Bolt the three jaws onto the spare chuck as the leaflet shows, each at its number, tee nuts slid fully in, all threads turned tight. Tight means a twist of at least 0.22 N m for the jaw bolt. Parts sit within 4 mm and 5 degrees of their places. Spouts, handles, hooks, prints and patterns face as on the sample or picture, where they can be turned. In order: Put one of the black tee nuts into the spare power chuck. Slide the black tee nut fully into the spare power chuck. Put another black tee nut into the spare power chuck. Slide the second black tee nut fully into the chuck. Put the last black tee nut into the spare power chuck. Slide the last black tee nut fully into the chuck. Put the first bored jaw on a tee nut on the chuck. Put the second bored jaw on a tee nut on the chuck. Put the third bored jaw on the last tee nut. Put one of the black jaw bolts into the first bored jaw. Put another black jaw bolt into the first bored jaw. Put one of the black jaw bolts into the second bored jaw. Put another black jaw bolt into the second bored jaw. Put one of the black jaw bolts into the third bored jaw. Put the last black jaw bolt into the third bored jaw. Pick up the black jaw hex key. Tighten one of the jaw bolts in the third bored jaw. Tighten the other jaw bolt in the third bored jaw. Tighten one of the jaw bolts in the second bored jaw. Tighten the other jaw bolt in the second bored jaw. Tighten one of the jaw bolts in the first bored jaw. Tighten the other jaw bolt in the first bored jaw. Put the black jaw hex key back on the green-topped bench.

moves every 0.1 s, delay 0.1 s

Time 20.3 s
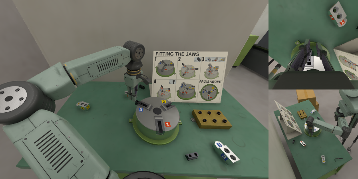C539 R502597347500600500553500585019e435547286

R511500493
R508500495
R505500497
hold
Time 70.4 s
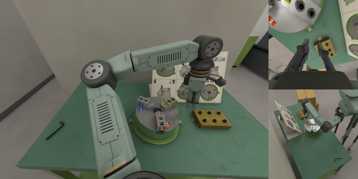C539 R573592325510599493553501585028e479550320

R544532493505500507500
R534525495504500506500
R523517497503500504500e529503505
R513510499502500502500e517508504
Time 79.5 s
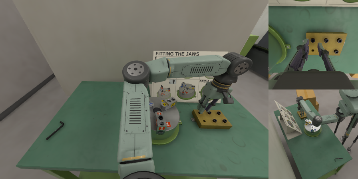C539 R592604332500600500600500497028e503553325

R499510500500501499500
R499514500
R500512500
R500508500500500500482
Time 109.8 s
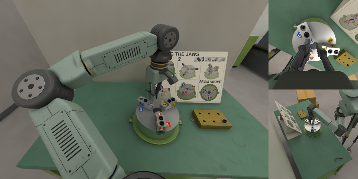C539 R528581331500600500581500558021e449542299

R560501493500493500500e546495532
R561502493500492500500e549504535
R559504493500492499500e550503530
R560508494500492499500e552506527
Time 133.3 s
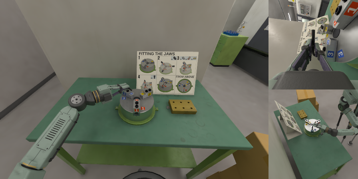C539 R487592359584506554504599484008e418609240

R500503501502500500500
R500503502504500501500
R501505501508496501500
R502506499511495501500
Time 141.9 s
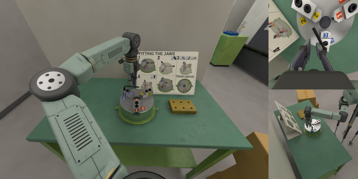C539 R498594370499600501447500415017e445547298

R481500457500497499500
R467499469499497499500
R458500482499496500500
R454500500499496500500
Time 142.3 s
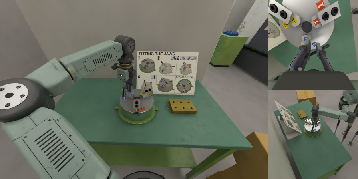C539 R486594356500600501451501413017e434547283

R456500516499497500500
R467500532499497500500
R482501542500496500500
R500501546500496500500
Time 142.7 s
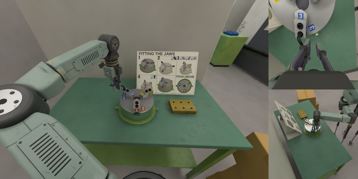C539 R472594365501600500456500410017e433549283

R517500544500497501500
R533500534501497501500
R543500520501496501500
R546500501501496501500
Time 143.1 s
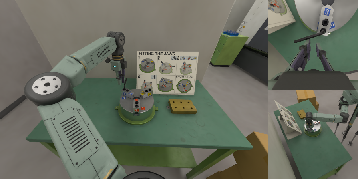C539 R481594381501600500460500408017e444550298

R545499484501497500500
R534499468501497500500e492495490
R520499458501496500500
R501500455500496499500
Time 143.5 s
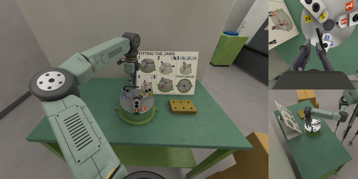C539 R498594370499600501466501406017e445547298

R485500456499496499500
R468500467499496499500
R458500480499497500500
R455500496499497500500
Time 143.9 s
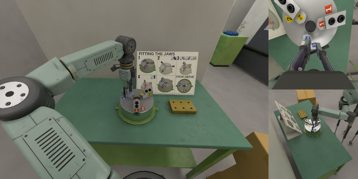C539 R489594357500600502471501404017e436546286

R457500510499496500500
R469500518499496500500
R480501520499497500500
R489500517500497500500
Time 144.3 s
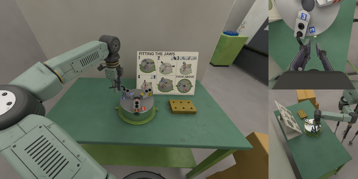C539 R473594362501600500476500403017e433548282

R494500512
R498500505501499501500
hold
hold
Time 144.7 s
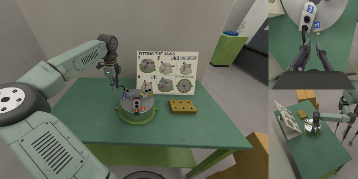C539 R471594365500600501478501402017e434548284

hold
hold
hold
R500495500500500500507
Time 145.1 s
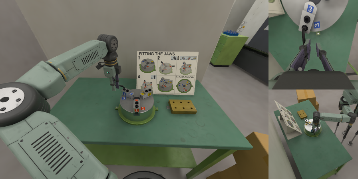C539 R471594365500600501478501402017e434548284

R500490501
R501486502
R502486503
R504491507499499500500
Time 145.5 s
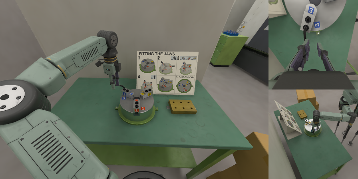C539 R471590366500600501478501402024e435546284

R506497511
R507501513
R506504511500499500500
R503509506
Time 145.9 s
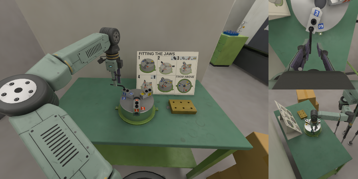C539 R474589370500600500479500402024e438545288

R501512502
R500512500
R500509500
R500505500
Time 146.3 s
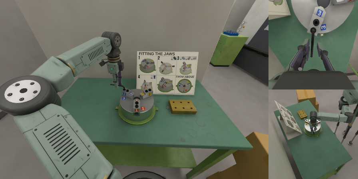C539 R474593371500600500480500402024e438547290

R500502500
hold
R500500500500500500476
hold
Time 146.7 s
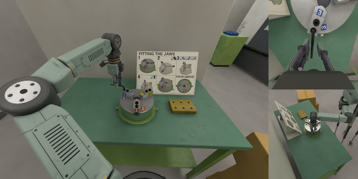C539 R474594371500600500480500402023e438548290

hold
hold
hold
hold
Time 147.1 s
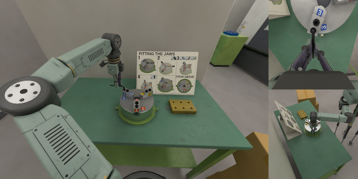C539 R474594371500600500480500402007e438548290

hold
hold
hold
hold
R500500502500506500500
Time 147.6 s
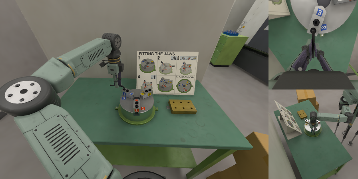C539 R474594371500600500480500402007e438548290

R501500505500514500500
R504500509500526500500
R507500512500536500500
R510500513500544500500
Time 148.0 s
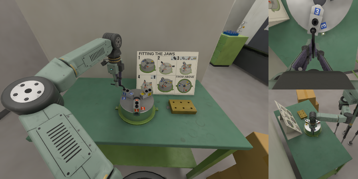C539 R475594373500600500460500408007e439549292

R512500513501548500500
R514500510501548500500
R516500508500549500500
R517500504500550500500
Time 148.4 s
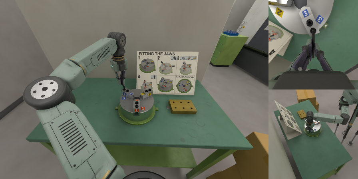C539 R480594378500600500411499454007e443553299

R518500501500550499500
R518500497500549499500
R518500494500550499500
R516500491500550500500e500499499
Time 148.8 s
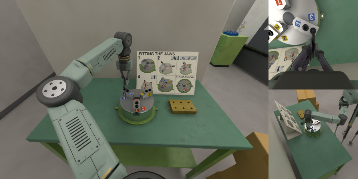C539 R489594379499600500407499536007e446556303

R514500489500549500500e499497497
R511500486499548499500
R509500484499550499500
R505500483499549500500e493497492
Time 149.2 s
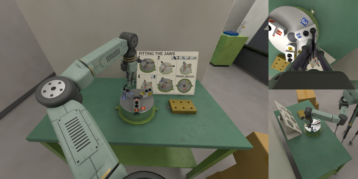C539 R494594375499600501447499585007e445556302

R503500482499549500500e492495490
R499500482499548500500e490502490
R496500482499549500500e490498488
R493500483499549500500e490497487
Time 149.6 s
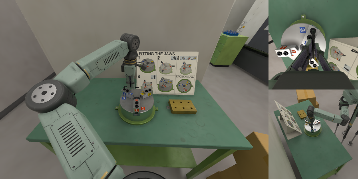C539 R495594366500600501527499596007e439556296

R490500485499548501500e490503490
R489500487499544502500e492498489
R489500490500539501500e493495488
R489500492500534501500e494500491
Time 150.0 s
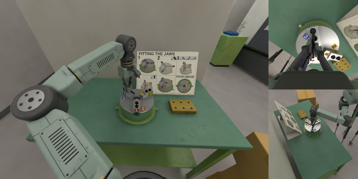C539 R491594360501600500581499559007e435556291

R491500495500527502500
R494500497500518502500
R495500497500512502500
R497501498501507501500
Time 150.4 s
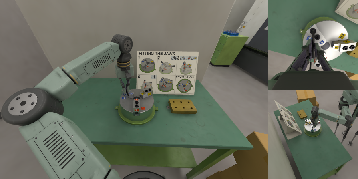C539 R488594359501600500596499529007e434557290

hold
hold
R501500500500497501500
R502499501500494501500
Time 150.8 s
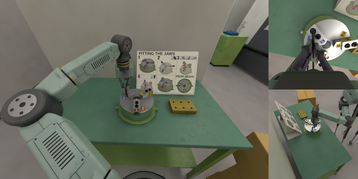C539 R488594359501600500596499527007e434557290

R502498501500495501500
R501496501
R501492500
R501488500
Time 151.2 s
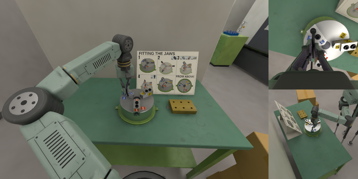C539 R488593359500600499595500531007e435556291

hold
hold
R499501501
hold
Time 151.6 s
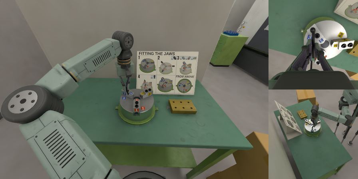C539 R489591359500600500595500532007e435555291

R500499500
hold
R502498499500498499500
R504495499499496497500
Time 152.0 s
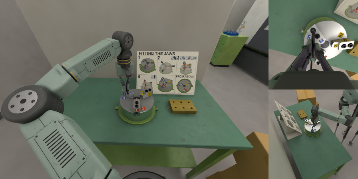C539 R489590359500600500595500532007e435555291

R508494497497491495500
R514494496494486492500
R515495496494485491500
R511497497495489493500
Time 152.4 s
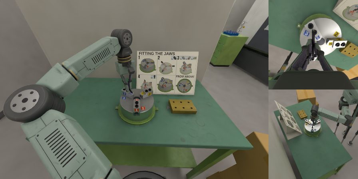C539 R494588358511599494587493549007e436555292

R506499498497493496500
hold
hold
R500500499500500499500
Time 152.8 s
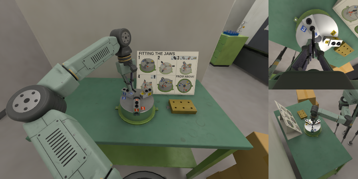C539 R495588357515599492583491554007e436556292

hold
hold
hold
R500502500500500501500
R500504499
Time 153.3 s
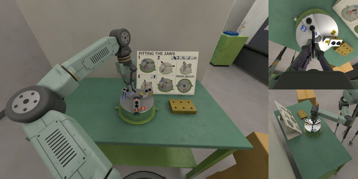C539 R495588357516598492583491554007e436556292

R501504499499501501500
R500503500
R500503501500500500500
R499503500
